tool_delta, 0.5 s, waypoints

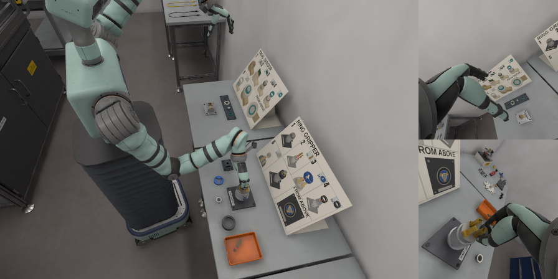R 154 822 425, 1 100 -7, 17 -7 -98, 15, tips 12 20 105, 13 58 105, 5 36 62. L 53 415 877, 0 100 0, -92 0 -39, 81, tips 13 10 103, 18 -89 104, 3 -90 105. Base. Camera 960, 2 78 63, 100 -2 0

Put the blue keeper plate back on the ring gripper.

R486482478500501469528t500481500i500519500m500500500 L500500500500500500500 B500500500
